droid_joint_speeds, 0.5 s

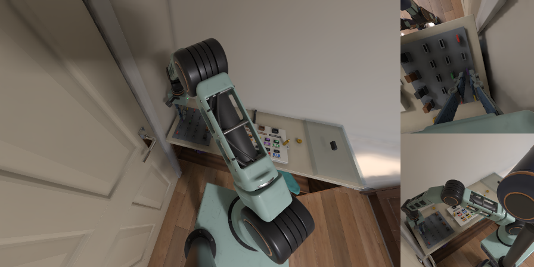R joints -49 54 -9 75 10 52 36, 470 415 67, -1 0 -100, -3 100 0, 14. Torso joints 439. Base. Camera -13 155 702, 52 15 -84, 28 -96 0

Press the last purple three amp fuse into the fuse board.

[0.00, 0.06, 0.01, -0.01, 0.01, -0.06, 0.00, 0.90, 0.000, 0.000, 0.000, 0.000]
